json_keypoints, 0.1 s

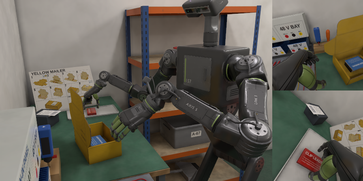R 358 -666 40, 0 -1 -100, 95 -31 0, 48, tips 15 4 124, 15 90 125, 6 44 74, -10 40 66, -22 39 60. L 491 27 172, 6 -47 -88, -100 3 -8, 63, tips 14 -8 124, 21 -86 125, 4 -86 125, -13 -87 121, -27 -89 109. Base. Camera 877 761 556, -50 -82 -27, -85 52 -3
{"right": {"points": [358.8, -664.9, 160.4, 325.9, -655.6, 40.5, 390.5, -676.4, 40.4], "thumb": [14.9, 3.9, 124.0], "index": [15.0, 89.7, 124.9], "middle": [6.3, 43.8, 74.0], "ring": [-9.8, 40.2, 66.3], "little": [-21.6, 39.4, 59.5]}, "left": {"points": [483.6, 83.4, 278.3, 449.1, 28.4, 169.1, 532.0, 26.0, 175.8], "thumb": [14.5, -7.7, 124.2], "index": [21.1, -85.9, 125.4], "middle": [4.1, -85.9, 125.1], "ring": [-12.8, -86.6, 121.3], "little": [-27.4, -88.7, 109.4]}, "base": [0.0, 0.0, 0.000]}

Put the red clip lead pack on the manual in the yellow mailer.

{"right": {"points": [358.9, -664.3, 140.8, 327.2, -655.6, 20.8, 389.9, -675.8, 20.8], "thumb": [14.9, 5.2, 124.0], "index": [14.9, 88.0, 124.9], "middle": [6.3, 43.8, 73.7], "ring": [-9.8, 39.8, 66.0], "little": [-21.4, 39.4, 59.6]}, "left": {"points": [483.4, 83.5, 278.3, 448.9, 28.4, 169.2, 531.9, 26.1, 175.9], "thumb": [14.6, -8.3, 124.1], "index": [21.1, -85.7, 125.4], "middle": [4.2, -85.4, 125.1], "ring": [-12.8, -85.9, 121.3], "little": [-27.3, -88.3, 109.4]}, "base": [-0.2, 0.3, 0.000]}
